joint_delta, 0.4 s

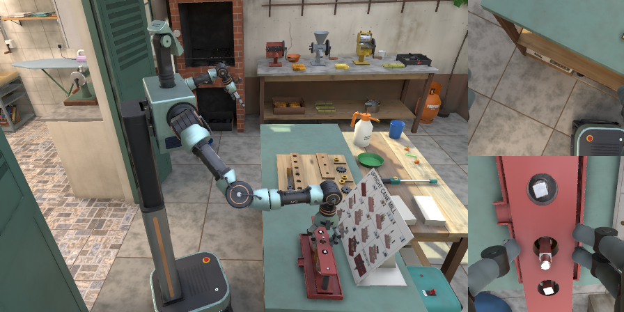R joints 24 45 64 40 -95 6, 487 -587 145, 0 -1 -100, 91 -41 0, 46, tips 0 -32 145, 12 31 146, -12 31 147. L joints 13 63 102 -119 83 -79, 543 487 310, 44 0 -90, 0 -100 0, 126, tips 0 75 145, 12 -74 147, -12 -74 147. Torso joints 880. Base. Camera -101 -1307 1100, 27 80 -53, 94 -34 -4

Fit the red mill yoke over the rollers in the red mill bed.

R498495493496508497485t500531489i500475492m500474492 L496505500504495501500 B500500500
